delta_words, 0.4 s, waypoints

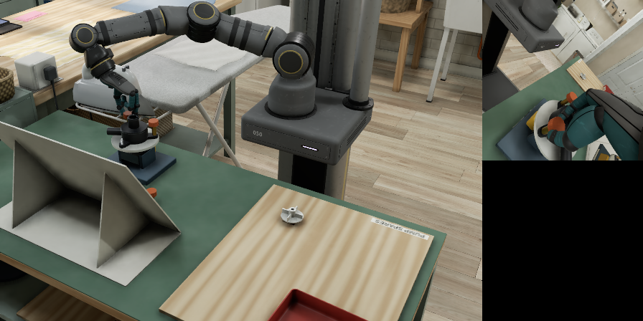R -290 677 1300, -1 100 0, 89 1 -45, 10, tips 14 24 104, 12 55 106, 6 38 53. Base. Camera 811, 0 53 85, 100 -1 0

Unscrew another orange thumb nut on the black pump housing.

R up 1 ccw 13 close 10t498515494i503480493m500500500 B500500500
